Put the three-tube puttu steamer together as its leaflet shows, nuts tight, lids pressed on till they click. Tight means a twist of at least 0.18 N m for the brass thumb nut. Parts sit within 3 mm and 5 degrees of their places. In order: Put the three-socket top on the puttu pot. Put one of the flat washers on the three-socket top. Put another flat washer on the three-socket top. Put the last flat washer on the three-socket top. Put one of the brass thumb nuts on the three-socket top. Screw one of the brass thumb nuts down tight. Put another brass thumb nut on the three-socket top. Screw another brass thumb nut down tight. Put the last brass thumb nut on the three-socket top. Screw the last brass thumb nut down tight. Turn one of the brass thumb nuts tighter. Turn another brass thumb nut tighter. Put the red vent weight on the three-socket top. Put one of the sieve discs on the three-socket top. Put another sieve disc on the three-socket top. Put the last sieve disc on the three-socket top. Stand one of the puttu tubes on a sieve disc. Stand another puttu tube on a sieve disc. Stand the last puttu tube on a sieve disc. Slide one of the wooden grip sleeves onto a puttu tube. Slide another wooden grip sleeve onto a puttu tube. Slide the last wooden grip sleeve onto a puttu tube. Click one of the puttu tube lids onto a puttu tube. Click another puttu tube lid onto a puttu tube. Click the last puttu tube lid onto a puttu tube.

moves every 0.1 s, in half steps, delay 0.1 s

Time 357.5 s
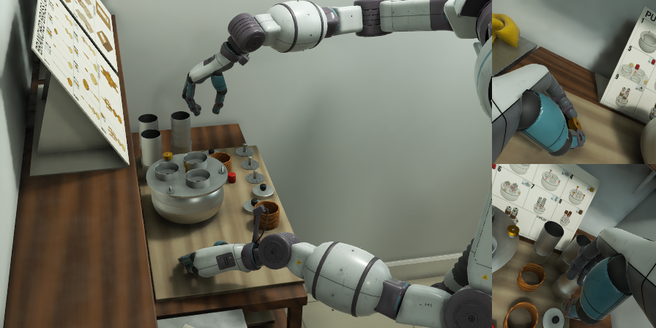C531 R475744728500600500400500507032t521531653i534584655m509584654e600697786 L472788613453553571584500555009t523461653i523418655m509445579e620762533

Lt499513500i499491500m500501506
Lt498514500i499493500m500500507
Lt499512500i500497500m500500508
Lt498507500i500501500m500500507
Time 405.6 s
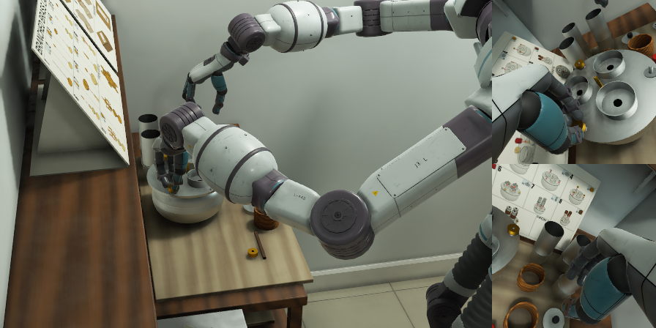C531 R475744728500600500400500507032t521531653i534584655m509584654e600697786 L457755647499600499543500410007t522454652i534427654m509427654e550716549

L504494502501438498500t499497500e540576527
L506494501500408500500t500497500m500502499
L504492502499402502500i499501500
L502496501499398502500t499506501i500498501m501500500
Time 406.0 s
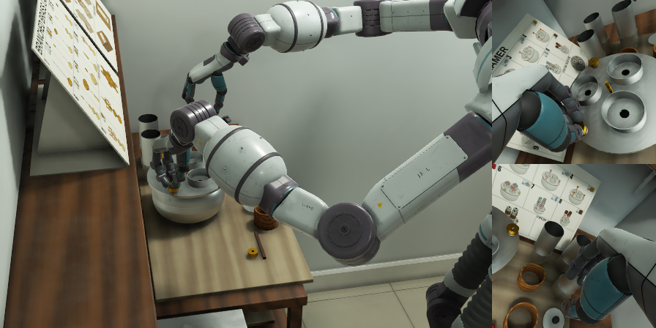C531 R475743728500600500400500507032t521531653i534584655m509584654e600697786 L458753647500600500582500443001t522451652i533429654m509429653e557729554

L500502504499392502500t499507502
L499502506497386501500m500498501
L498502508497380501500
L499506506495380502500
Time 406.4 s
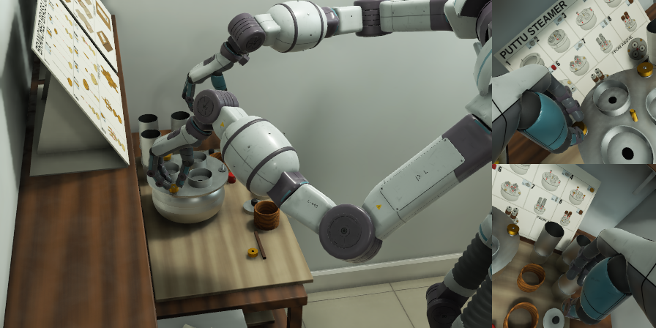C531 R475744728500600500400500507032t521531653i534584655m509584654e600697786 L458754648501600502599499516010t521458653i533427654m509427654e558735569

L502512505495452502500
L502514501495546502500
L502516492497606501500e511492390
L502514492501618498500e506480386
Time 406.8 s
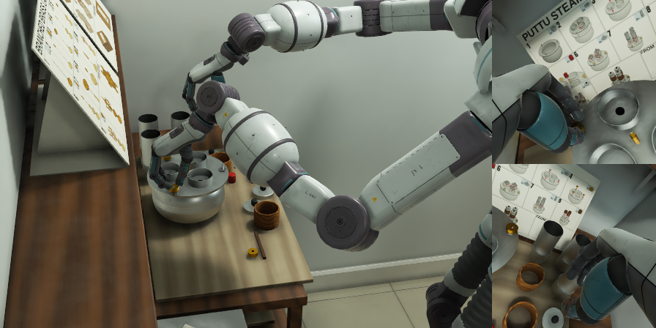C531 R476744728500600500400500507032t521531653i534584655m509584654e600697786 L458754648499600499600501507009t522458654i533427654m509429652e559735568

L501512494501612498500m501497503
L498510495503604499500t500499500m501496504
L497510497503598497500m501494505
L495508496503596497500m501492505
